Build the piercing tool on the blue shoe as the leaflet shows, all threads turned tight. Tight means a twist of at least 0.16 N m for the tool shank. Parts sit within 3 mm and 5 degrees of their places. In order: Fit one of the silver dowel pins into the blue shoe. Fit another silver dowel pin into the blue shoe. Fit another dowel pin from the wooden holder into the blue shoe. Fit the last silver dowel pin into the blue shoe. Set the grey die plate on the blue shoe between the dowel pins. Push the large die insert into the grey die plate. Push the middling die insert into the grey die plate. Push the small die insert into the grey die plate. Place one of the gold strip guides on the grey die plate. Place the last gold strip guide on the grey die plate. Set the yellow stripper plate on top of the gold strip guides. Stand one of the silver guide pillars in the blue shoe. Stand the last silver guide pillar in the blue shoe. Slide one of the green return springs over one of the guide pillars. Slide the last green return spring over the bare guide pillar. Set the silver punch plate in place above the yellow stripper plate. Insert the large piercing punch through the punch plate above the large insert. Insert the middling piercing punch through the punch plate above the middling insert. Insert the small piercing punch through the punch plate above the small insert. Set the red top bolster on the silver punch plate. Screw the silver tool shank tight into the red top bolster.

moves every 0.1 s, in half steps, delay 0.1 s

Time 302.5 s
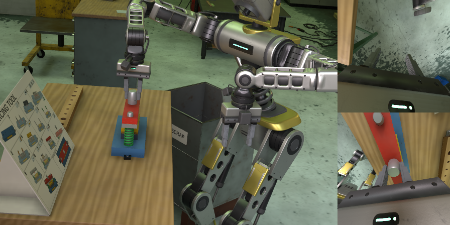C523 R482670681500600500401500516031e481603752 L565676616500600500597500522068e637615607

R500500500500606500500
R500500500500604500500
R500500500500604500500
R500500500500606500500e508480496
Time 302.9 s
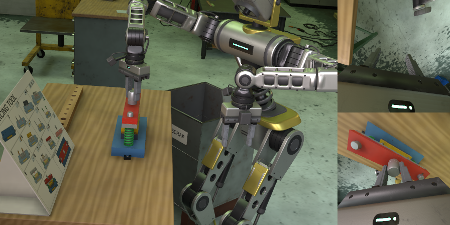C523 R482670681501600500440500580031e482599751 L565676616500600500597500522068e637615607

R500500500500606500500
R500500500500606500500
R500500500500604500500
R500500500500604500500
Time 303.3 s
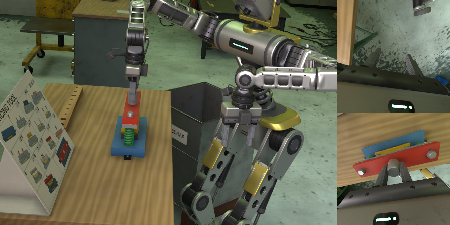C523 R482670681501600500513500599031e484596750 L565676616500600500597500522068e637614607

R500500500500606500500e513476495
R500500500500606500500
R500500500500604500500
R500500500500594500500
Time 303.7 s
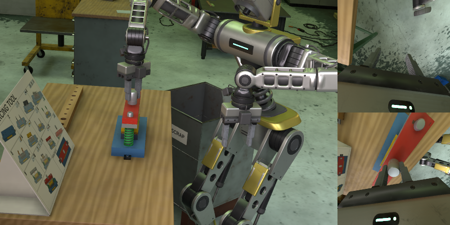C523 R482670681500600500578500563031e486591749 L565676616500600500597500522068e637614607

R500500500500582500500
R500500500500566500500
R502500501500550500510e525468486
R502500501500528500508
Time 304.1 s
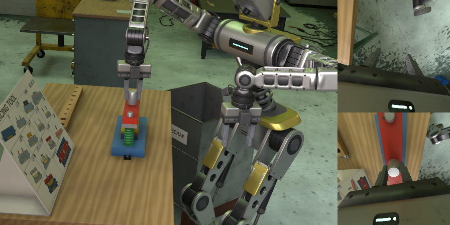C523 R482670681500600500599500512031e488588747 L565676616500600500597500522068e637614607

R500500500
hold
R500500500500496500500
R500500500499480502500
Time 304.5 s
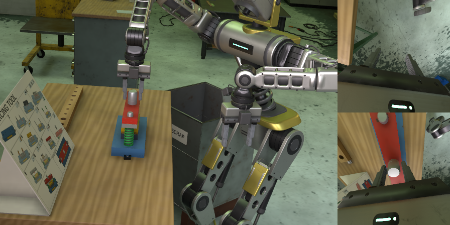C523 R482670681500600500600500504039e491585746 L565676616500600500597500522068e637615607

R500500500500460500500
R500500500500438500500e492510504
R500500500500422500500e483522510
R500500500500406500500
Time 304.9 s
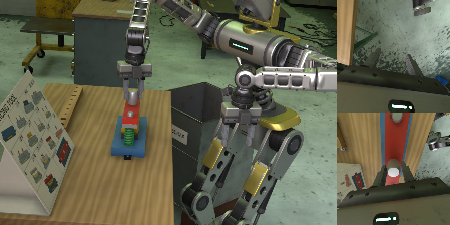C523 R482670681500600500593500538039e490586746 L565676616500600500597500522068e637615607

R499500502500394500500
R499500502500388500500
R500500500500386500500
R498500499500386500500
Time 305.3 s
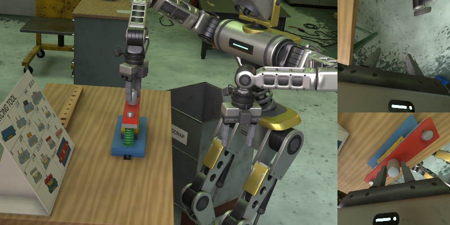C523 R482670681501600500540500592039e486592749 L565676616500600500597500522068e637614607

R500500500500388500500
R500500500500388500500
R500500500499386502500
R500502500500386500500
